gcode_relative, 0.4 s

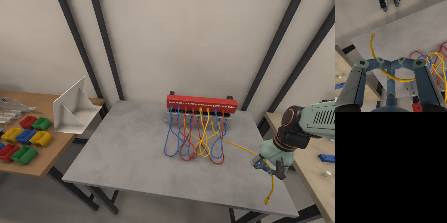R 355 -98 1060, 0 -1 -100, 75 66 0, 0, tips 0 -6 131, 5 3 131, -6 3 131. Base. Camera 54 222 1565, 74 11 -66, 14 -99 0

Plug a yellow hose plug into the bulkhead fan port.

G91 G1 X-29.2 Y9.0 Z1.4 A0.2 B0.2 C-19.8 S16.8
M100 (index) -1.1 -0.7 -0.3
